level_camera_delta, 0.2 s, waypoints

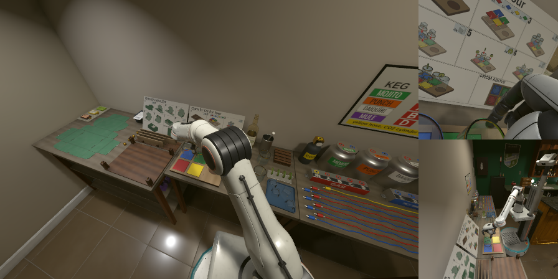R -55 715 638, 0 100 0, 77 0 64, 45, tips 22 22 176, 22 111 178, 9 64 89, -15 61 80, -31 60 72. Base. Camera 816, 0 69 72, 100 0 0

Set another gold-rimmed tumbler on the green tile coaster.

R500500500500500500486t500505500i500495500m500500500r500501500l501500500 B500500500
